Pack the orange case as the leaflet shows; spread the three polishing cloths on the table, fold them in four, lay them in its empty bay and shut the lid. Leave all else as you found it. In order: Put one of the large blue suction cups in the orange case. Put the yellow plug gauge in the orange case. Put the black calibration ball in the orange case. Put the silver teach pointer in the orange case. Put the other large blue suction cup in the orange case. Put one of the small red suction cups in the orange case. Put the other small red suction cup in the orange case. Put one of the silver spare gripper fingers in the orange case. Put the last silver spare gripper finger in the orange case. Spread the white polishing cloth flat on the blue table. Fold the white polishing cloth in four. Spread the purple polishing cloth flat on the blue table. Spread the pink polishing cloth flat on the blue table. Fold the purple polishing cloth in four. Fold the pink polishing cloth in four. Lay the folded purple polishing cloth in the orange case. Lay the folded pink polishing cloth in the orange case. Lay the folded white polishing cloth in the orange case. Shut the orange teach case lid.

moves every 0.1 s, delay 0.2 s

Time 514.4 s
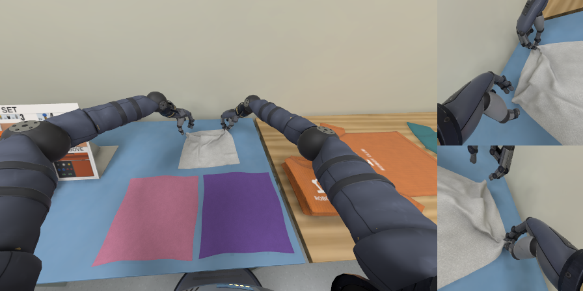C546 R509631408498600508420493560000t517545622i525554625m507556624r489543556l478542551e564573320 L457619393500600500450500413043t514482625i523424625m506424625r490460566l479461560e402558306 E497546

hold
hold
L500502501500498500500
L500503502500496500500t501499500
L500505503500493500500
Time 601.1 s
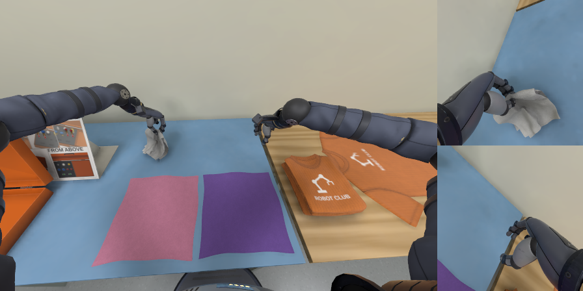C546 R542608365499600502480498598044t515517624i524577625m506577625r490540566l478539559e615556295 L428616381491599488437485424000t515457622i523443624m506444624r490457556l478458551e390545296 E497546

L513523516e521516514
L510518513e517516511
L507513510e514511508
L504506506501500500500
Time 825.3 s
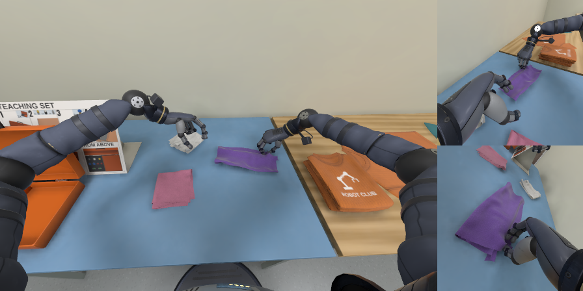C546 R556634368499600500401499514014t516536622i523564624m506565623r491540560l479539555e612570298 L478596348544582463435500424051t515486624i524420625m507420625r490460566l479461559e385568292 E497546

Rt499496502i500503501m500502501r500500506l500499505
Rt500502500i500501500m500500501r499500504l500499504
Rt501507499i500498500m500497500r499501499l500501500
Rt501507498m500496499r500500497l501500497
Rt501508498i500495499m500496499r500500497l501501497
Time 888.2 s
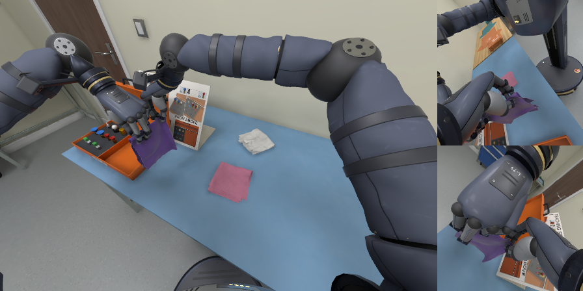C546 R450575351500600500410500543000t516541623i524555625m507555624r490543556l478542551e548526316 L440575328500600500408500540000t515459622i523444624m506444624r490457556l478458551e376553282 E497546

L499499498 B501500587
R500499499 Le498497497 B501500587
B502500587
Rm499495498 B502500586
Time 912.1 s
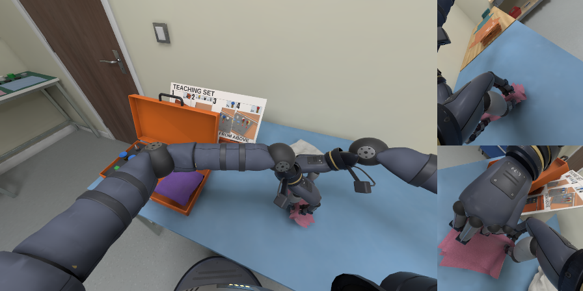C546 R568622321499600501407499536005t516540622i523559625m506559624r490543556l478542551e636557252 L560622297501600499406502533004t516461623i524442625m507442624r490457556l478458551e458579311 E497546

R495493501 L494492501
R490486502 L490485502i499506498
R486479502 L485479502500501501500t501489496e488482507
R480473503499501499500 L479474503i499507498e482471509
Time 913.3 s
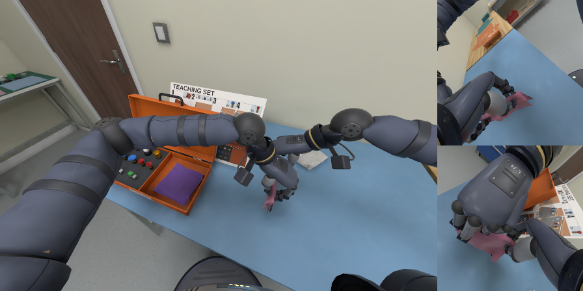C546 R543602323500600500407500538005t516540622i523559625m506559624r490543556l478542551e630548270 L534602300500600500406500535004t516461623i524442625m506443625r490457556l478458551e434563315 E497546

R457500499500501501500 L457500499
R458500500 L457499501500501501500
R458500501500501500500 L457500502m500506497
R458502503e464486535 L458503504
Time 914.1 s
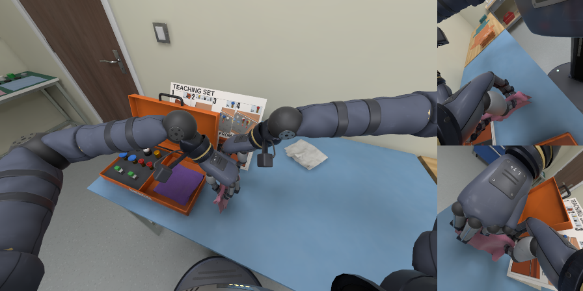C546 R507602324500600499408501539005t516540622i523559625m506559624r490543556l478542551e606535300 L498602301500600500407500536004t516461624i524442625m507443625r490457556l478458551e399566303 E497546

R483504505 L483504505
R490502503 L490502503
hold
hold
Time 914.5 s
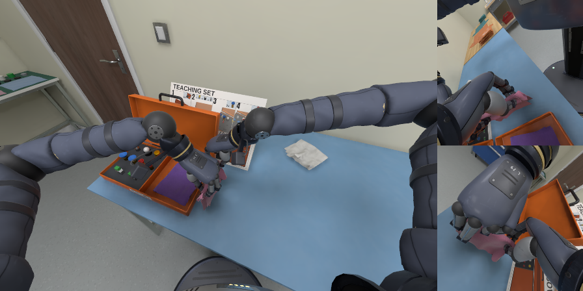C546 R496605327500600499408501539005t516540622i523559625m506559624r490543556l478542551e595535308 L487605304500600500407500536004t516461624i524442625m507443625r490457556l478458551e390567296 E497546

hold
hold
hold
hold
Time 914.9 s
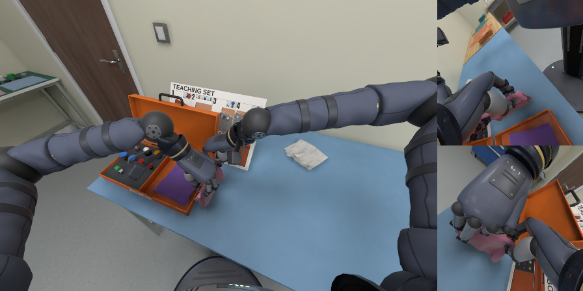C546 R495605327500600500408500539005t516540622i523559625m506559624r490543556l478542551e594535308 L486605304500600500407500536004t516461624i524442625m507443625r490457556l478458551e389567296 E497546

hold
hold
hold
hold
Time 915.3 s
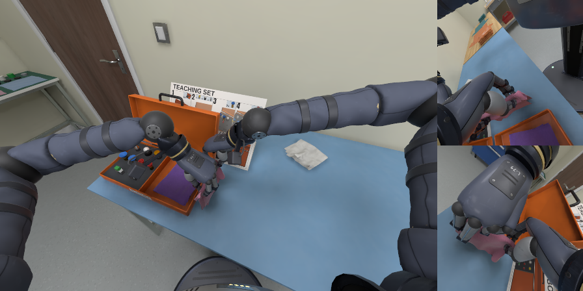C546 R495605327500600500408500539005t516540622i523559625m506559624r490543556l478542551e594535308 L486605304500600500407500536004t516461624i524442625m507443625r490457556l478458551e389567296 E497546

hold
hold
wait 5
R493504503 L493503503500501500500
R485508506 L486507505
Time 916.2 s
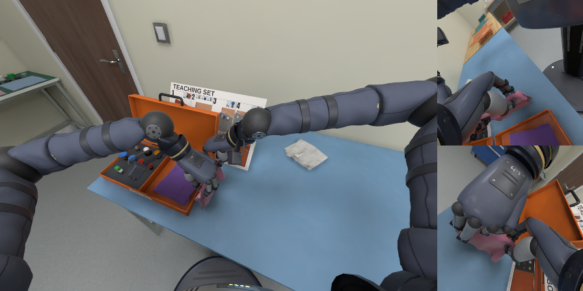C546 R495605327500600500408500539005t516540622i523559625m506559624r490543556l478542551e594535308 L486605304500600500407500536004t516461624i524442625m507443625r490457556l478458551e389567296 E497546

R478510508501500501500 L479510508
R474511509501500502500 L474512510501500502500
R472512511502500503500 L472512511501500503500
R472513511502500504500e477511512 L472513511501500504500
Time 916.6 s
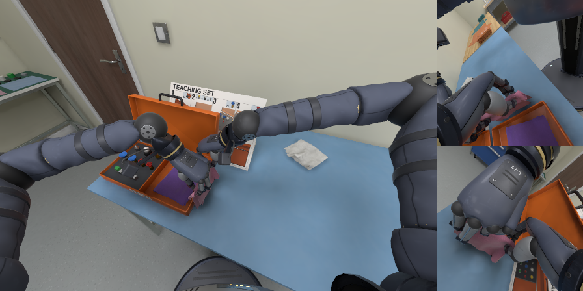C546 R488608330499600500408499539005t516540622i523559625m506559624r490543556l478542551e589537312 L479608307500600500407500537004t516461624i524442625m507443625r490457556l478458551e386569292 E497546

R473513511502500506500e479514510 L472514511502500506500
R473514511503500507500e482518509 L473515510503500507500
R475516510503501507500 L475515510503500507500
R477516509503501507500 L477515509502500507500
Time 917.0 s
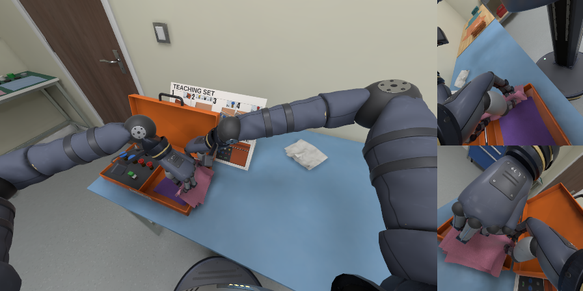C546 R476614335493600503408492539005t516540622i523560625m506559624r490543556l478542551e579542317 L467614312493600503407492537004t516461624i524442625m507443625r490457556l478458551e380569287 E497546

R480515508502500506500 L479515508502500506500
R482514507502500505500 L482514507502500505500e494497494
R484513506502500504500 L484513506502500504500
R487512505502500503500 L487512505
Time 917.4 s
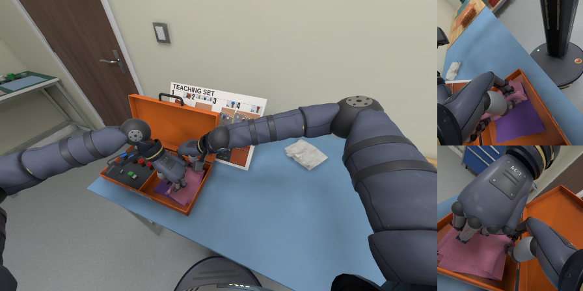C546 R466620338484599506410483539005t516540622i523560625m506559624r490543556l478542551e573552320 L457620315484598506408483536004t516461624i524442625m507443625r490457556l478458551e377570283 E497546

R490510504 L490511504
R492509503 L492509503500500501500
R496505502 L495505502
hold
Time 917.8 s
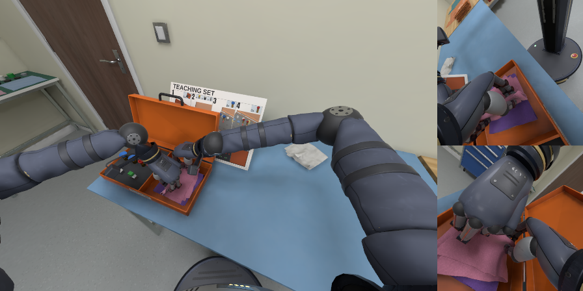C546 R460625341481598508410479539005t516540622i524560625m506559624r490543556l478542551e569558321 L452625318481598507409480536004t516461624i524442625m507443625r490457556l478458551e376569281 E497546

R501500500
hold
R500500500
hold
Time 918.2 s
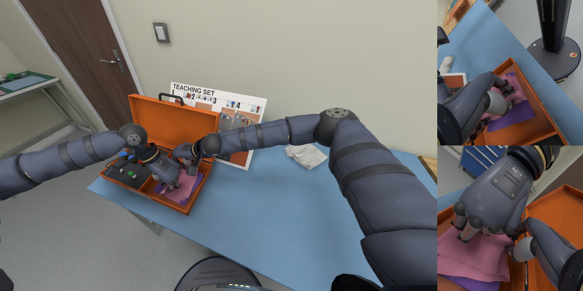C546 R460626341481598508410479539005t516540622i524560625m506559624r490543556l478542551e567560321 L451626318480598507409479536004t516461624i524442625m507443625r490457556l478458551e376570281 E497546

R499501501499500498500 L499502500500500498500
R496504502497500495500 L498505500499500494500
R494506503496500492500 L495507501497500491500
R494507502496500490500 L494507502496500490500
R496506502496500490500t500507498m500496499 L495506502496500490500t500489496m499505498r500500501
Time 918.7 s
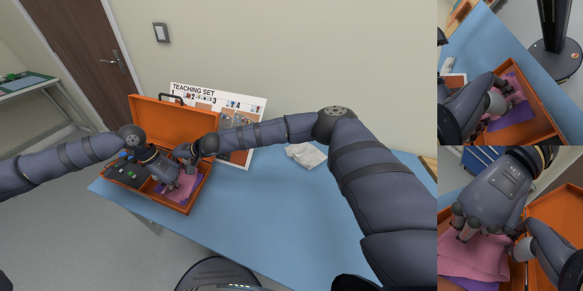C546 R459627341484599506410483539005t516540622i524560625m506559624r490543556l478542551e564558321 L450627318484599507408483536004t516461624i524442625m507443625r490457556l478458551e374571279 E497546

R497505501497500491500t500501500i500498500m500499500r500498504l501498502e481488500 L497505501497500492500t500496498i499502499m499501499r500501504l501501503
R498503501498500494500t499492502i500504501m500505501r500497508l500499505e485492500 L498503501498500495500t499507500i500495500m500494500r500502509l501502507
R498501501t499489502i500506501m500506501r500498506l500498505 L498502501t499510501i500493500m500492501r500501506l500502505
R498501501t499486501i500509500m500509501 L497502501500500499500t499512501i500492500m500491501
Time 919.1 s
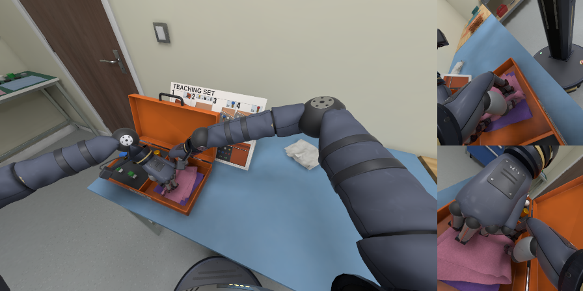C546 R458630342498600500408498540005t516539623i524559625m507559624r490542557l478541551e555552322 L449629319498600501407498537004t516461624i524442625m506443625r490458557l478459552e373573276 E497546

R497501501t500491501i500506500m500505501r500500502l500500502 L497501501t499509501i500491500r500500502l500500502
R497500501t500492500i500505500m500505500r500500502l501500502 L497500501t500507500i499490500m500493500
R496499501t500494500i500503500m500503500r500500502 L497500501i499490500m500493500r500500502
R496500502t500491500i500506500m500506500r500500502l501500502 L496500502t500506500i499490500m500491500r500500501l501500501
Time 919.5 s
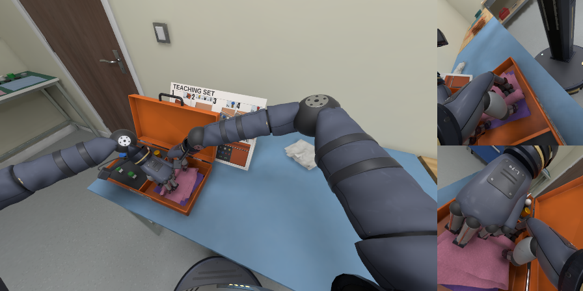C546 R457630342500600499408500540026t515526624i524568625m507568626r490540563l478539556e553552322 L448630319500600501407500536024t515473624i524434625m506434625r490459563l478461557e372574275 E497546

R496500502 L496500502i500492500m500493500r500501501
R496500502t500494500i500507500m500506500 L496500502t500506500i500493500m500492500
R496500501i500506500l500500501 L497500501i501495500
R497500501i500505500 L498500501i501497500m500496500
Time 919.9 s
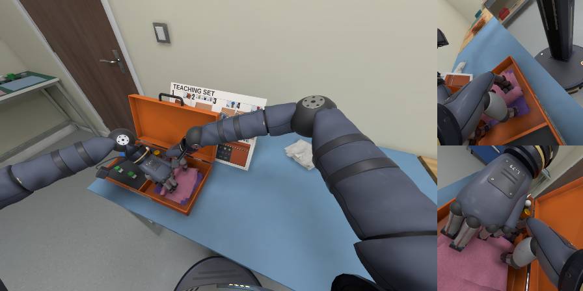C546 R455630343500600500408500540040t515518625i524573625m507573626r490540566l479539559e551553322 L446630320500600501407500537041t515479624i523422625m506425625r490459565l479461559e372574274 E497546

Rt500501500i500501500 Li501500500
Ri500499500 Li500502500m500500499
Rt500502500i500498500 Li500503500m500501500
Li500503500m500503500
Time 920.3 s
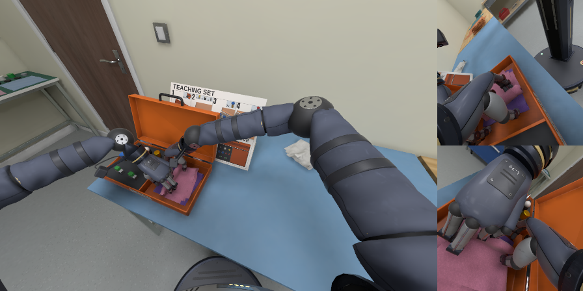C546 R454630343500600500408500540046t515516624i524577625m507577626r490540566l479539560e550553322 L445630320500600501407500536048t515483624i524419625m506420625r490460566l479461559e372574274 E497546

Li500503500
Rt500501500 Li500503500m500503500
hold
Li500502500
Rt500501500
hold
R501496499 L500497500i500501500
R501491499t500500499i500501500 L500492500499500501500i500500501m500499500
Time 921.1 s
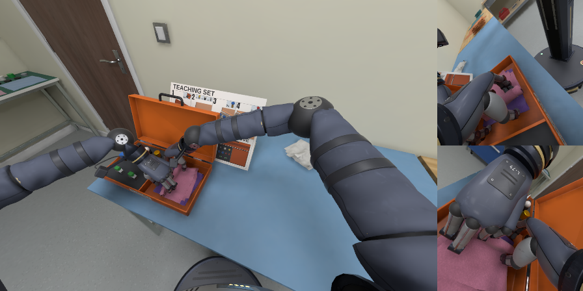C546 R454630343500600500408500540045t515517624i524576625m507577626r490540566l479539560e550553322 L445630320500600501407500537045t515483624i524423625m506424625r490460566l479461559e372573274 E497546

R503486499t500499500 L502486499
R506483498m500501500 L505484498t500501500i500499500
R510485496 L509486496
R513490494 L514490494
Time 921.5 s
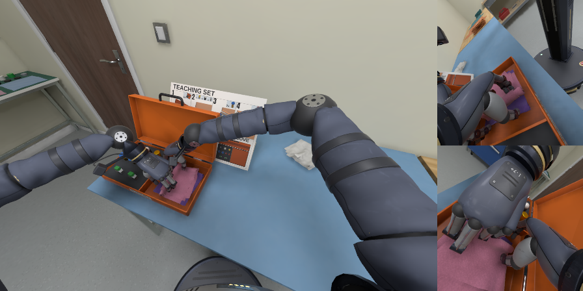C546 R455627343500600500408500540045t515517624i524577625m507577626r490540566l479539560e552551322 L446627320500600500407500536045t515483624i524423626m506423625r490460566l479461559e372573274 E497546

R515495494e513492499 L516494494i500499500
R515499494e512494499 L515498494
R511501496e509496499 L510500496
hold
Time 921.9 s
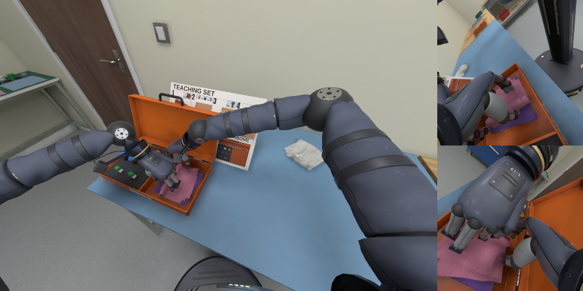C546 R459622341500600500408500540046t515516624i524577625m507578626r490540566l479539560e557547322 L451623318499600500407500537046t515484624i524423625m506423625r490460566l479461559e373572276 E497546

hold
hold
hold
R499504499 L501505499
